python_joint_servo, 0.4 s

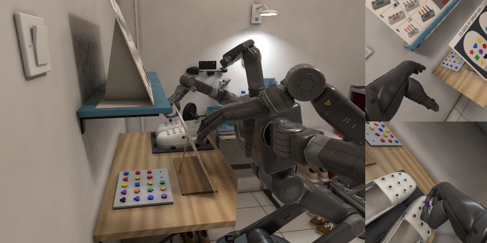R joints 123 108 -82 127 97 -76 6, 364 -418 123, 2 0 -100, 97 26 2, 2, tips 18 34 106, 19 57 108, 6 44 67, -10 42 59, -22 40 54. L joints 96 104 -34 120 122 -76 -2, 352 362 279, 24 -14 -96, -83 48 -28, 96, tips 15 12 123, 21 -106 124, 4 -106 125, -13 -107 122, -28 -104 102. Torso joints 132. Base. Camera 569 913 514, -19 -94 -29, -98 20 -1
right.servo_j([2.152, 1.887, -1.438, 2.221, 1.700, -1.328, 0.100])
right.gripper.move(0.002)
right.move_thumb(0.018, 0.034, 0.106)
right.move_index(0.019, 0.057, 0.108)
right.move_middle(0.006, 0.044, 0.067)
right.move_ring(-0.010, 0.042, 0.059)
right.move_little(-0.022, 0.040, 0.054)
left.servo_j([1.683, 1.810, -0.600, 2.089, 2.131, -1.326, -0.029])
left.gripper.move(0.096)
left.move_thumb(0.015, 0.012, 0.123)
left.move_index(0.021, -0.106, 0.124)
left.move_middle(0.004, -0.106, 0.125)
left.move_ring(-0.013, -0.107, 0.122)
left.move_little(-0.028, -0.104, 0.102)
torso.move(0.132)
base.move(0.000, 0.000, 0.000)

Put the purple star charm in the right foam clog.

right.servo_j([2.120, 1.915, -1.480, 2.243, 1.660, -1.268, 0.114])
right.gripper.move(0.000)
right.move_thumb(0.018, 0.034, 0.105)
right.move_index(0.019, 0.053, 0.106)
right.move_little(-0.021, 0.040, 0.054)
